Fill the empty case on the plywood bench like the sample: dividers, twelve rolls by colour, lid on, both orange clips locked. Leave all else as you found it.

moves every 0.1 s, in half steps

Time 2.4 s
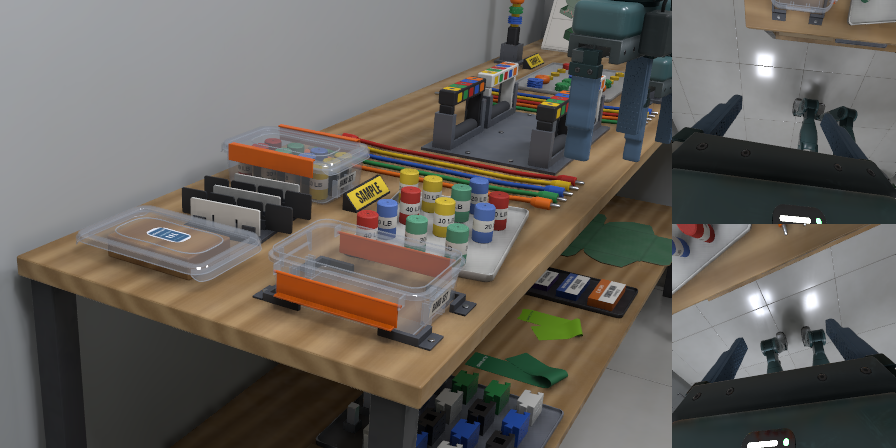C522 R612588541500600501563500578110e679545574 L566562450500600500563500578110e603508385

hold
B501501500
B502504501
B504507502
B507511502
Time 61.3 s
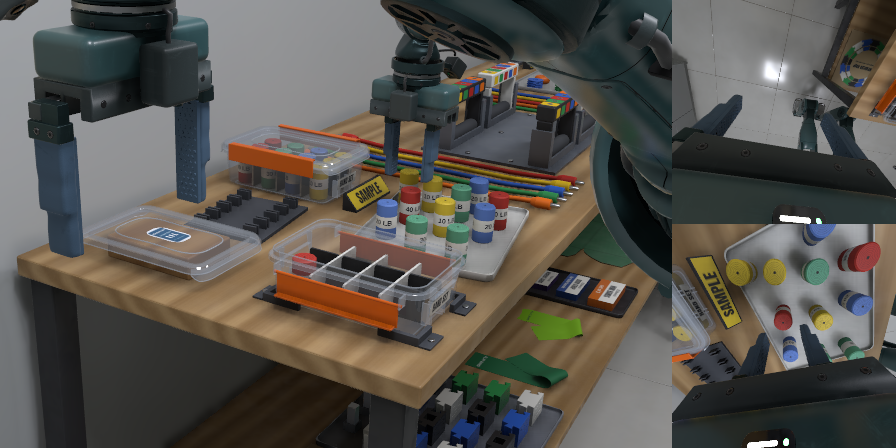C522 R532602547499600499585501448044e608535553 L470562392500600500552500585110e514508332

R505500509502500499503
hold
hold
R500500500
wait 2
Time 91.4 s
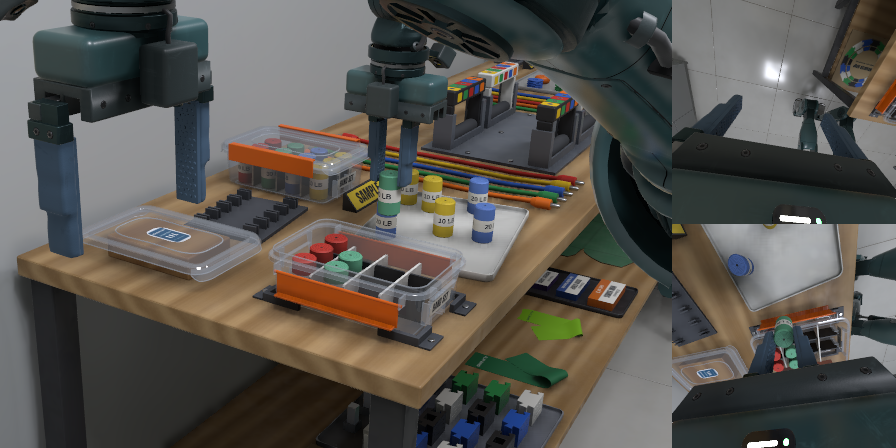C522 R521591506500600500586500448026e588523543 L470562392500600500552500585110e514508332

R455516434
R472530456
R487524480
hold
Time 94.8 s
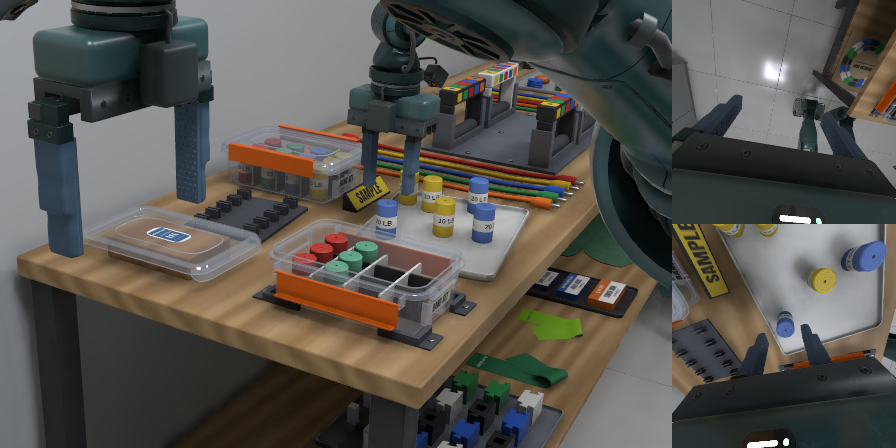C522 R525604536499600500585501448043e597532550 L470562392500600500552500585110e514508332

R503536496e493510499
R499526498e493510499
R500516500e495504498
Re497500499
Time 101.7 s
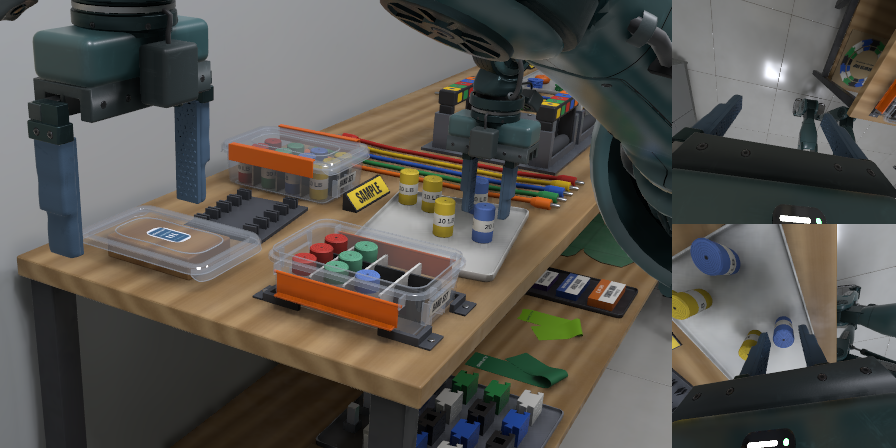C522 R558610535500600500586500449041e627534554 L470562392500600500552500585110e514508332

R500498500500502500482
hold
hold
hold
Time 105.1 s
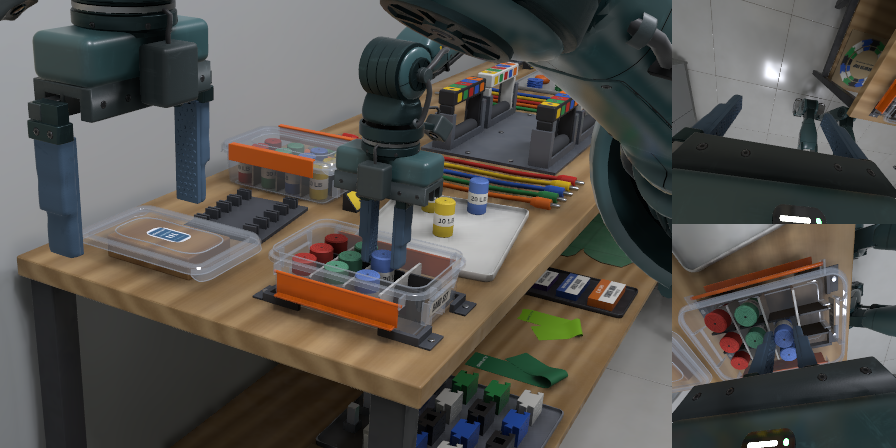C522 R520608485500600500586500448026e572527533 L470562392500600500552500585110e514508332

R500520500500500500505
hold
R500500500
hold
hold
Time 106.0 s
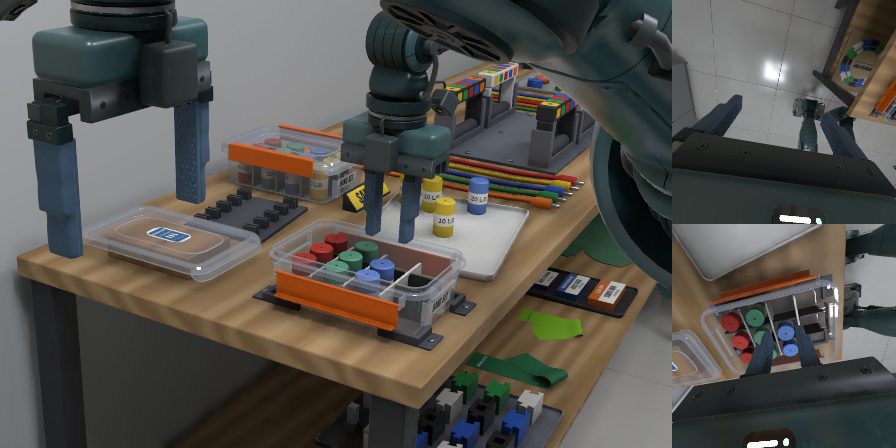C522 R523600490500600500586500448031e576523535 L470562392500600500552500585110e514508332

R546486589
R549496594
R550502596
R550502596
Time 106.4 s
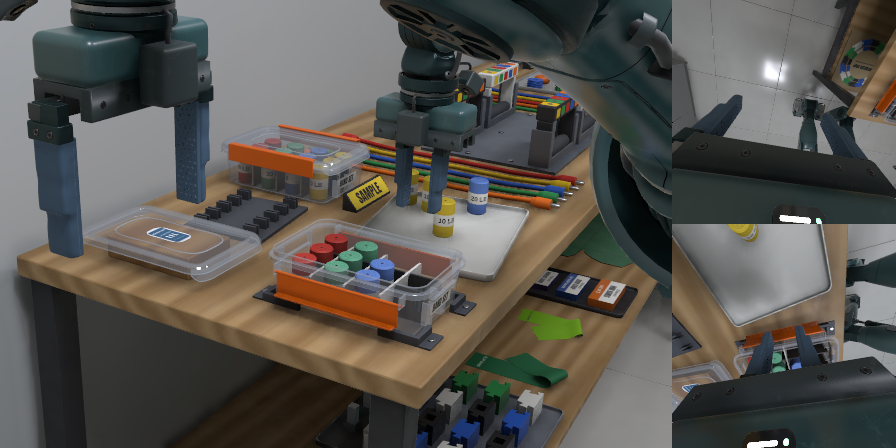C522 R533599511500600500586500448031e594523546 L470562392500600500552500585110e514508332

R550502596e585508531
R549504594500500500505e584510525
R549506594e581514519
R550506596502500499507
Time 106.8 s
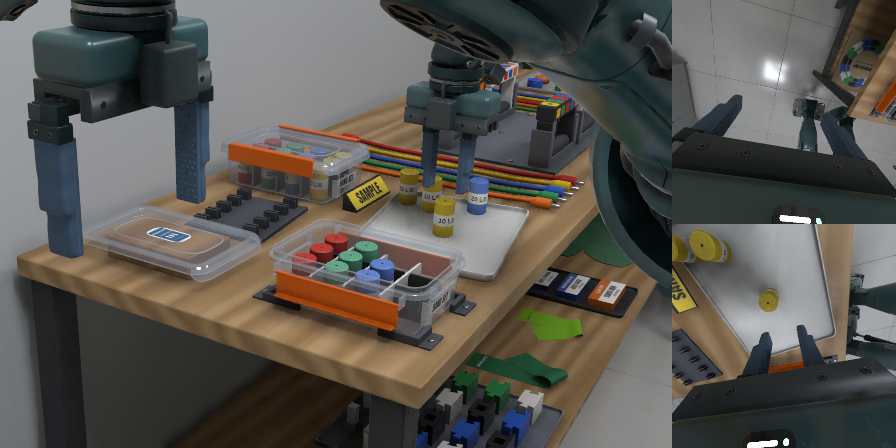C522 R544600531499600499586500448039e612526552 L470562392500600500552500585110e514508332

R549506594
R550508596502500499504
R550508596
R550508591500500500503
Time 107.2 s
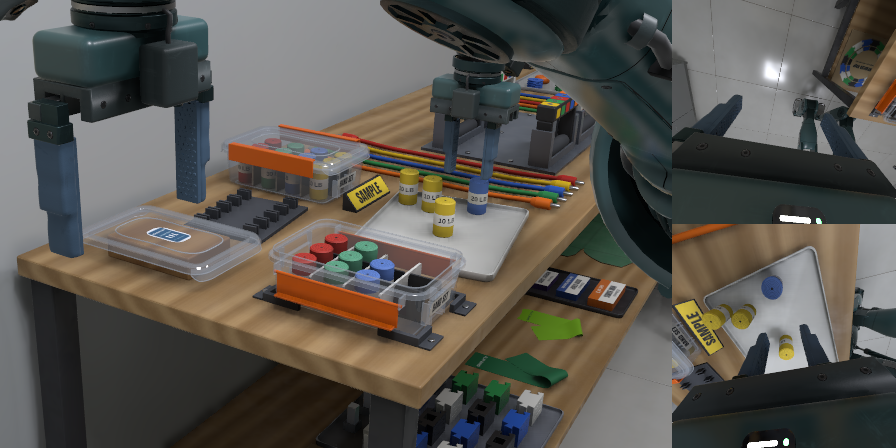C522 R555601552500600499586500448047e627532554 L470562392500600500552500585110e514508332

R541506575
R529504557e526504497
R515502533
hold
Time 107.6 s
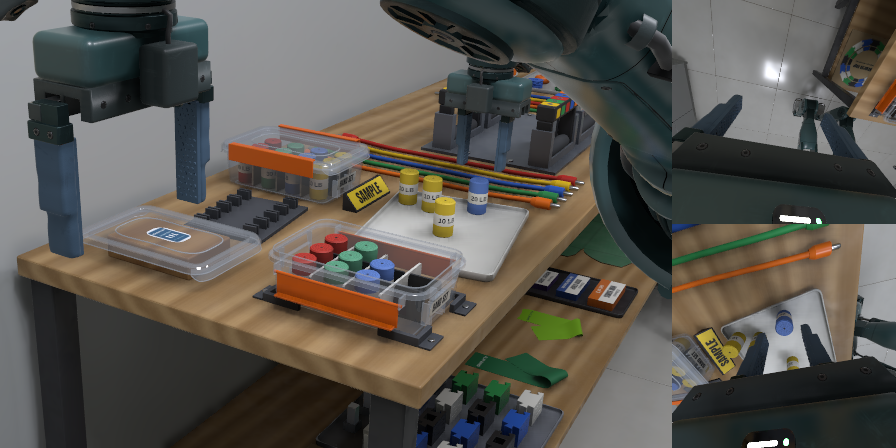C522 R560602563500600499586500448047e634534554 L470562392500600500552500585110e514508332

hold
hold
hold
R499518498500500500494
R501534497
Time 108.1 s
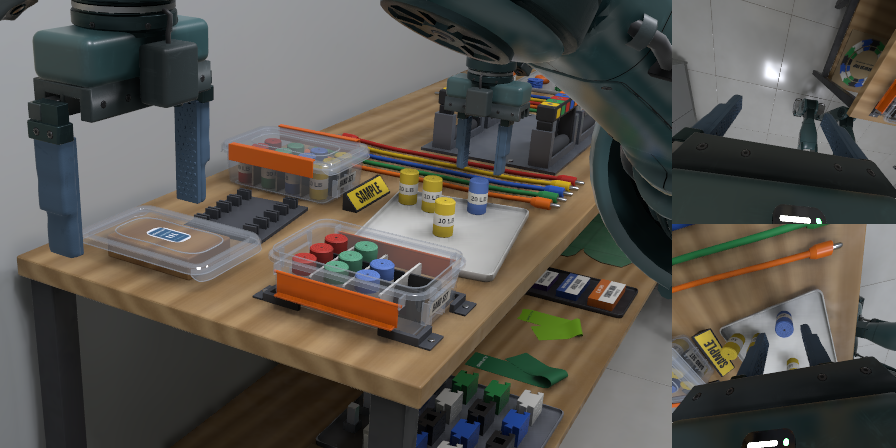C522 R560605562500600499586500448042e634534554 L470562392500600500552500585110e514508332

R502538499
R500528500
R500514500
R500504500
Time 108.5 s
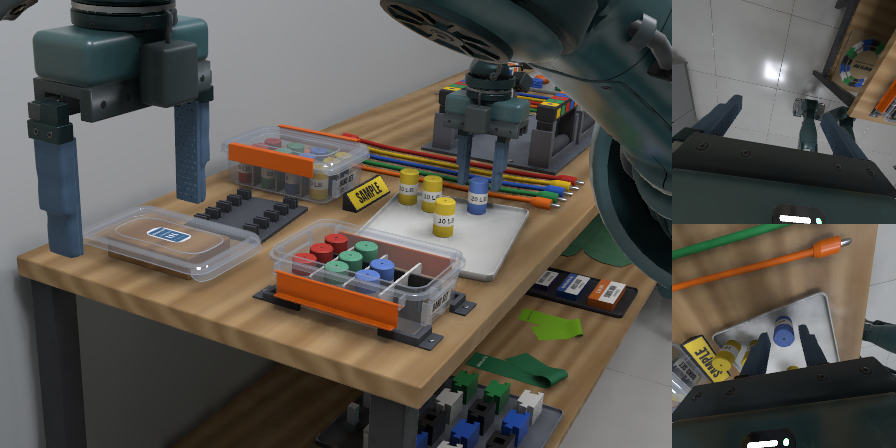C522 R560610562500600499586500448041e633535554 L470562392500600500552500585110e514508332

hold
R500500500502500499482
hold
hold
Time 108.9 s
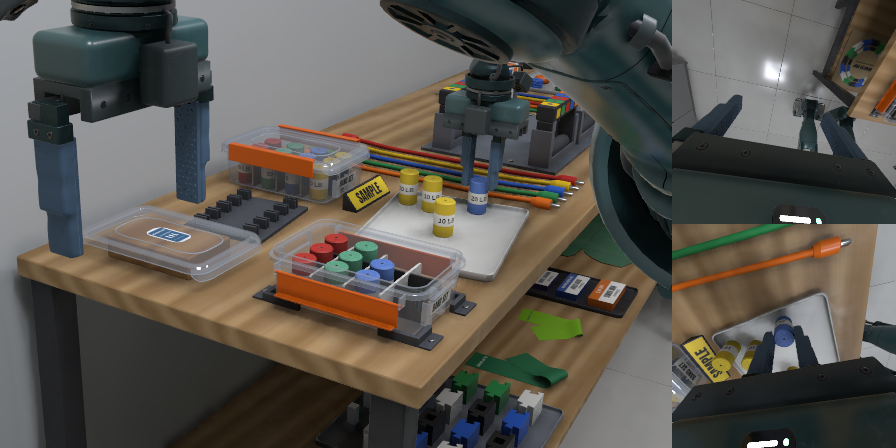C522 R560610562500600500586500448027e633535554 L470562392500600500552500585110e514508332

hold
hold
hold
R500464500500500500495
R499428498
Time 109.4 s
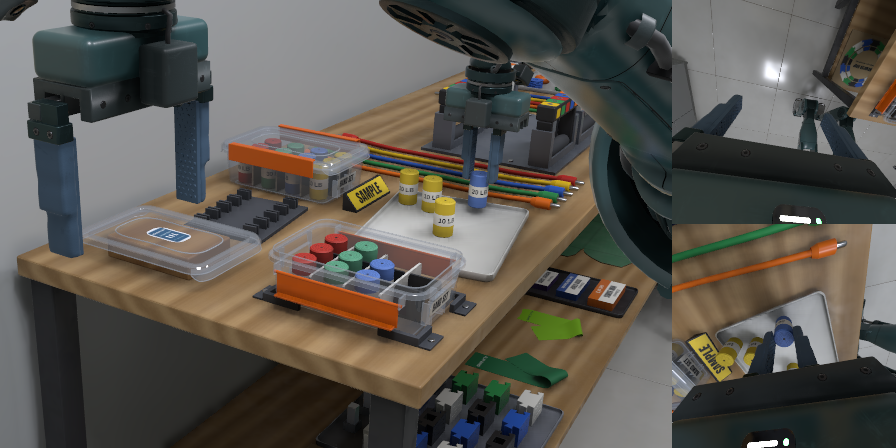C522 R560605562500600500586500448026e633535554 L470562392500600500552500585110e514508332

R492410486
R484418470
R468448442500500500500
R457482417
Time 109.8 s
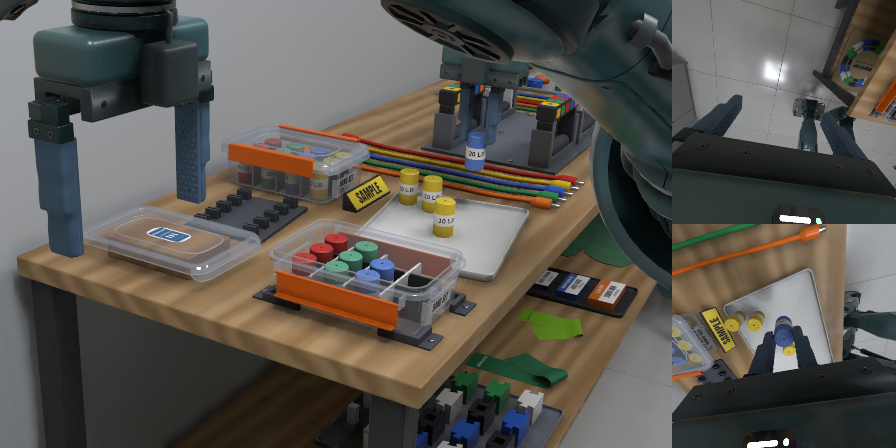C522 R555590553500600501586500448026e632531553 L470562392500600500552500585110e514508332

R451498406
R451500406498500501500e439476497
R453502405e435474494
R453502405e428474489
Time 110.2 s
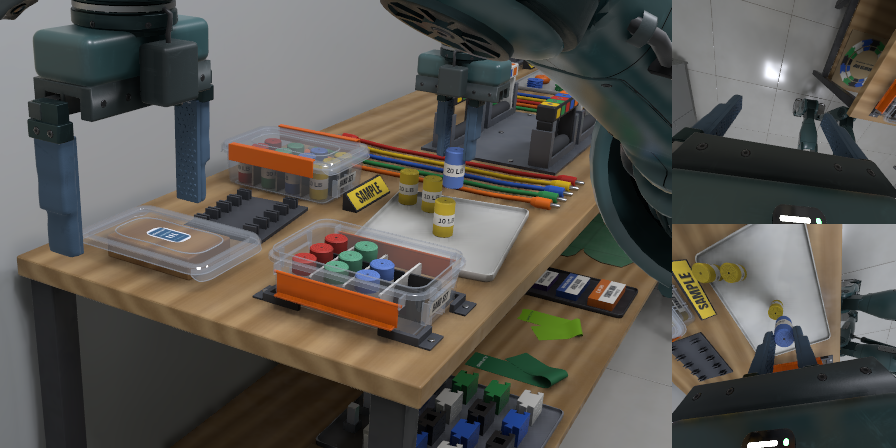C522 R545591532500600500586500448026e619526553 L470562392500600500552500585110e514508332

R451502406
R451500406
R450500404
R451500406
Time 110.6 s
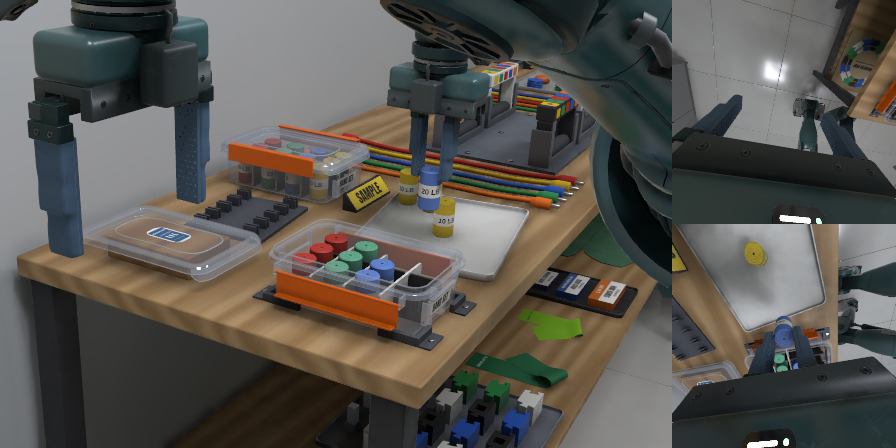C522 R534591511500600500586501448026e601522548 L470562392500600500552500585110e514508332

R451500406
R454502411e420486457
R463518432
R475530454
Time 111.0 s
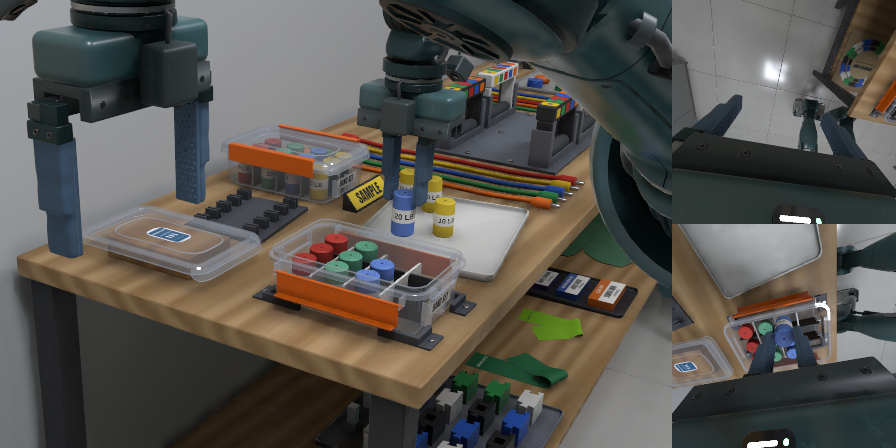C522 R525593494500600500586501448026e584519540 L470562392500600500552500585110e514508332

R489524479
R497508495
hold
hold
R500520500
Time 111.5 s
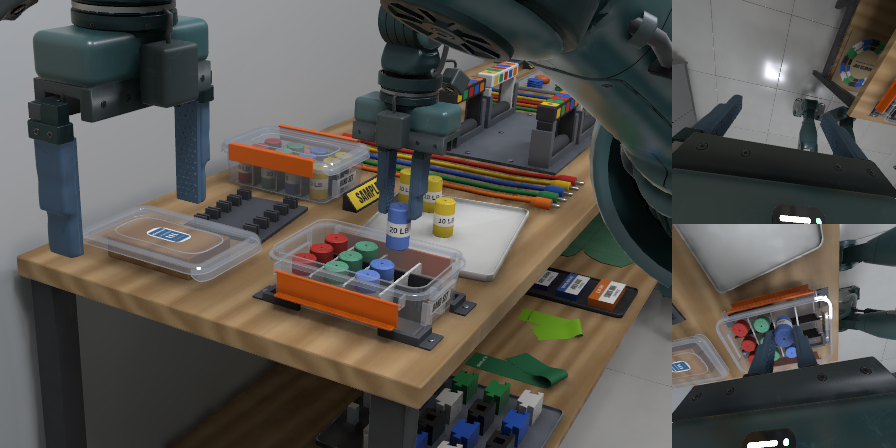C522 R525596493499600500586501448026e581521539 L470562392500600500552500585110e514508332

R500540500
R500550500
R501550502
R502544499
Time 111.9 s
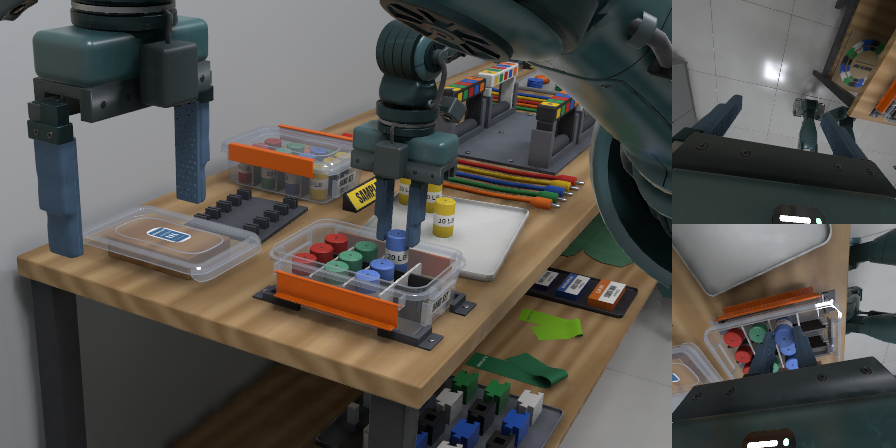C522 R525605493499600500586501448026e579526539 L470562392500600500552500585110e514508332

R500534500500500500510
R500518500500500500505
R500506500
hold
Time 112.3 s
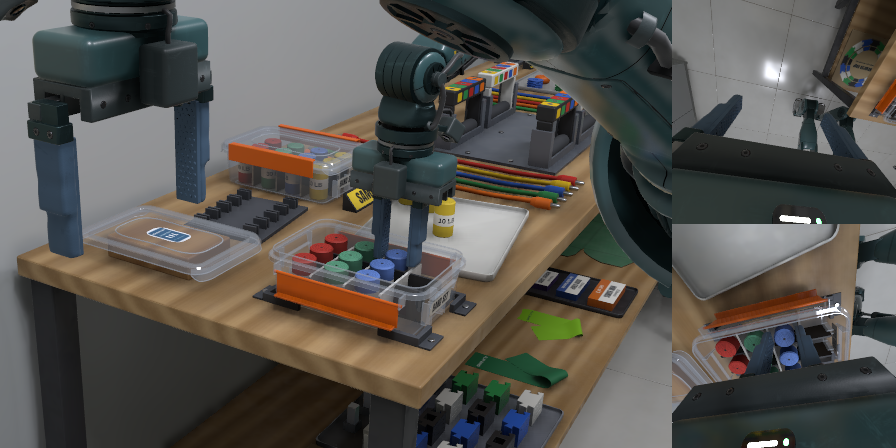C522 R525610493499600500586501448031e578528539 L470562392500600500552500585110e514508332

hold
hold
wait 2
R500468500
R504440507e521466505
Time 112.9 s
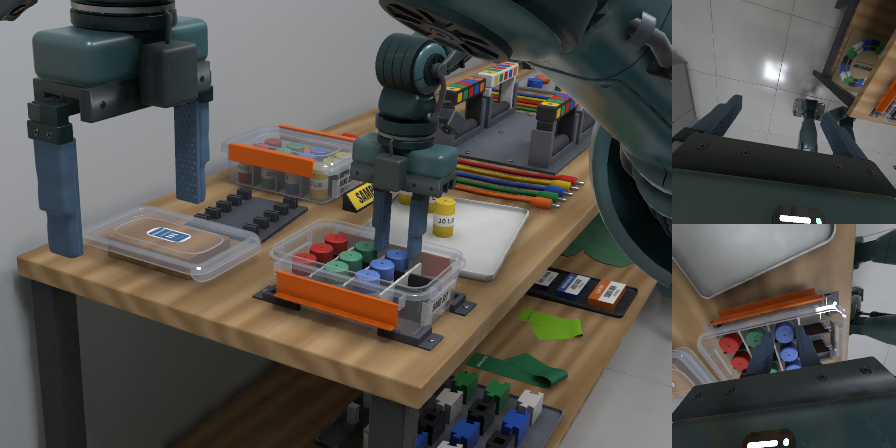C522 R525605493499600500586501448031e579527539 L470562392500600500552500585110e514508332

R516444537e542470518
R530466568e564486534
R539488588e577498540
R542500593499500498505
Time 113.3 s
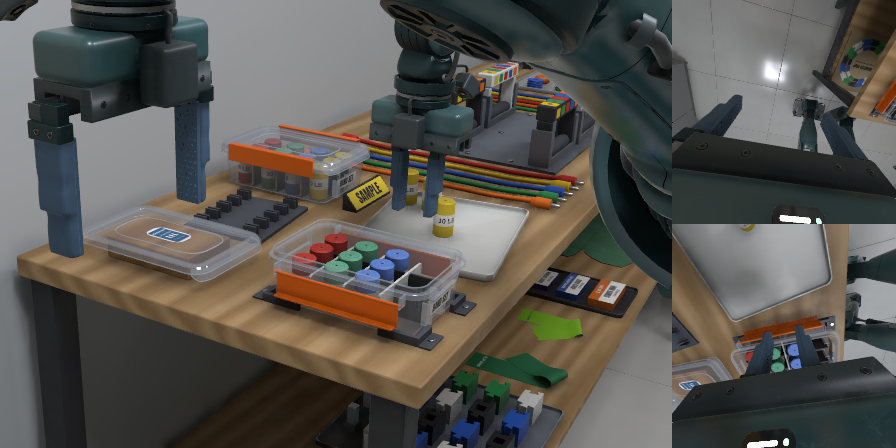C522 R531599508499600500586501448031e591523545 L470562392500600500552500585110e514508332

R541506596
R542510598500500500509
R544512597
R541512592502500499504
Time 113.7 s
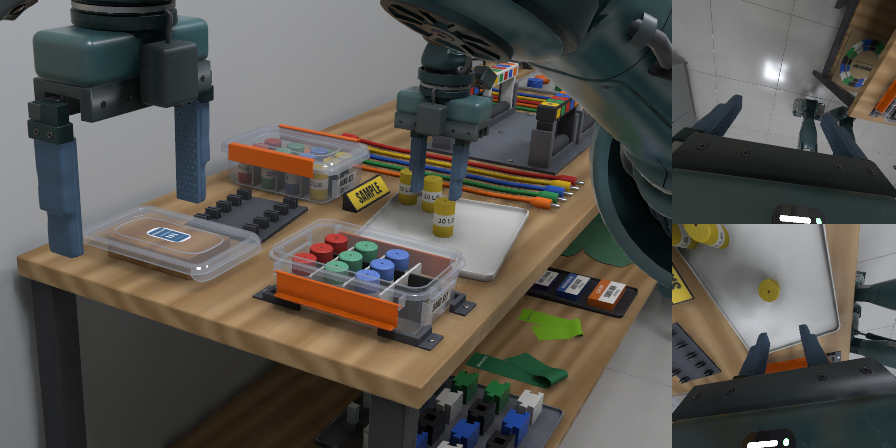C522 R540601529500600499586500448046e608528552 L470562392500600500552500585110e514508332

R533510578e553508510
R525508559
R513504532
R504502511
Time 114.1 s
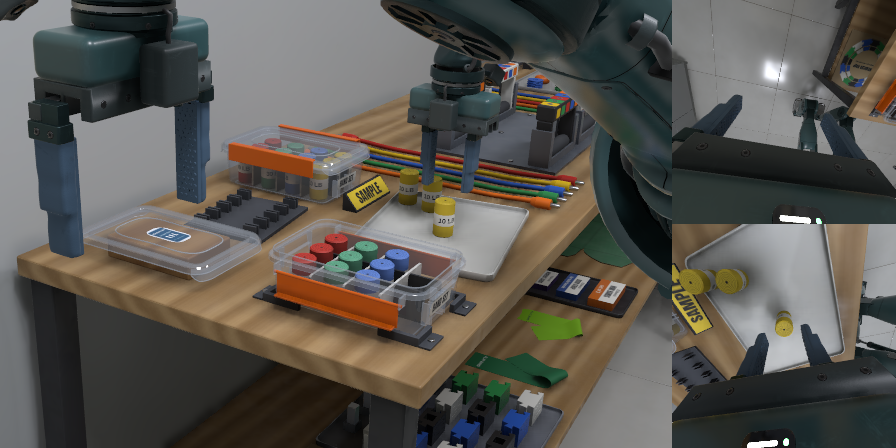C522 R545603539500600500586500448047e617529553 L470562392500600500552500585110e514508332

R500500500
hold
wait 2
R499518498500500500494
R501534497
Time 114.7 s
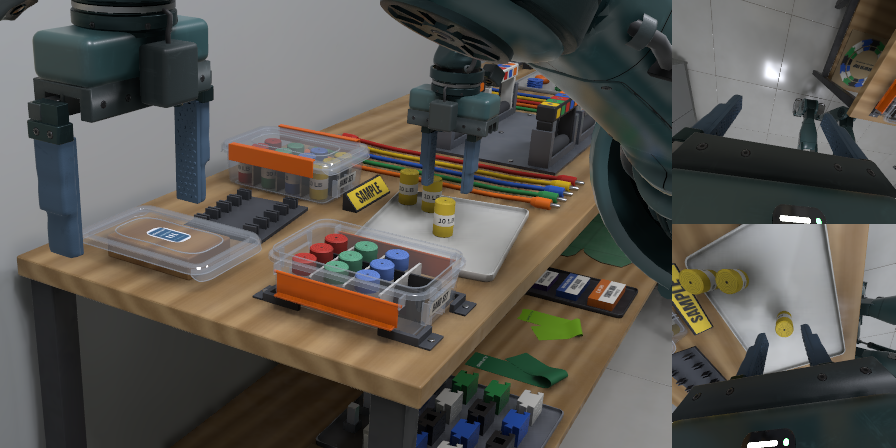C522 R545604539500600500586500448046e616530553 L470562392500600500552500585110e514508332

R502536499
R500526500
R500516500
hold
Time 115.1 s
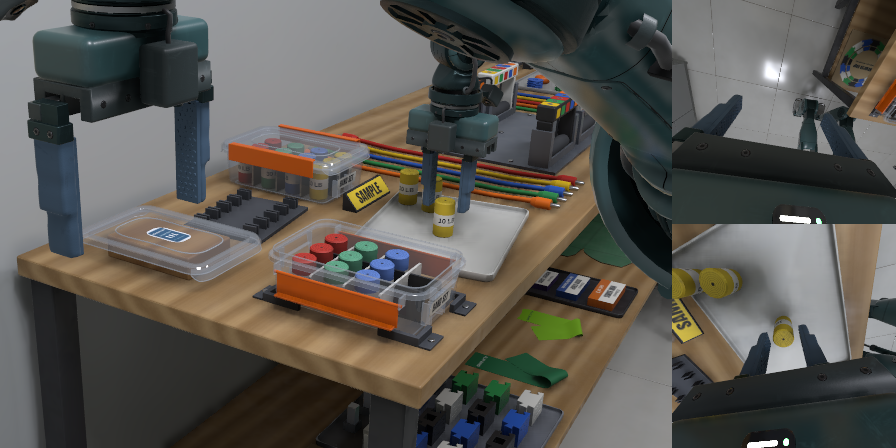C522 R545610539500600500586500448041e615532554 L470562392500600500552500585110e514508332

hold
R500498500500500500482
hold
hold
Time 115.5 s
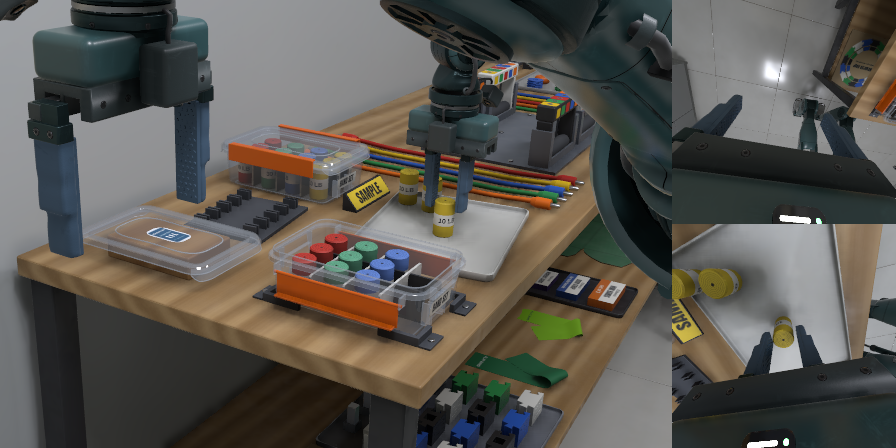C522 R545610539500600500586500448029e615532554 L470562392500600500552500585110e514508332

hold
hold
hold
hold
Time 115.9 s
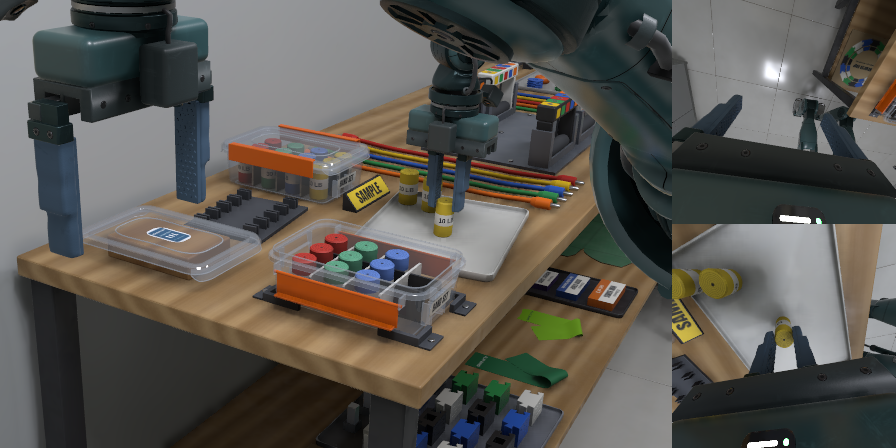C522 R545610539500600500586500448024e615532554 L470562392500600500552500585110e514508332

R500468500
R499434498
R496414493e511466494
R492416481e503466494
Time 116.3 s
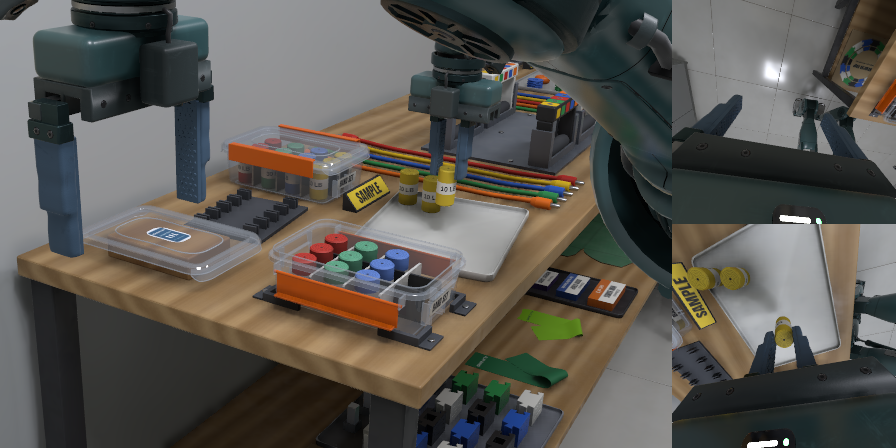C522 R544596538500600500586500448024e617528553 L470562392500600500552500585110e514508332

R483442452500500500500e482470492
R476478422e458476489
R470494407e442478486
R472500406e439482483
